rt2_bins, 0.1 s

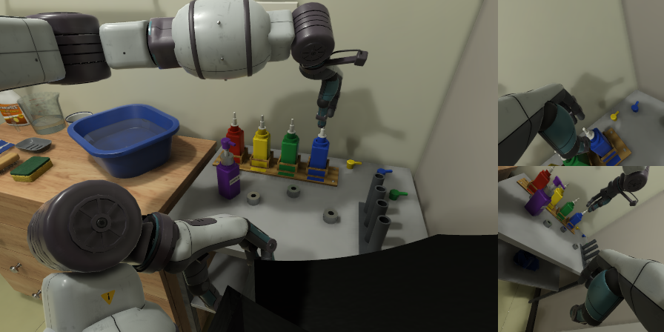R 378 -19 911, 0 -39 -92, 95 -29 12, 50, tips 22 23 154, 30 93 155, 6 93 154. L 864 -19 995, 6 -2 -100, -100 0 -6, 39, tips 21 -29 153, 30 -88 154, 5 -88 154. Base. Camera 163 -145 1306, 74 37 -57, 44 -90 -2

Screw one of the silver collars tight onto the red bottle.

0 128 128 128 128 128 128 148 128 128 128 128 128 128 128 128 128 117 131 129 128 131 126 168 128 128 128 128 128 128 128 128 128 128 128 128
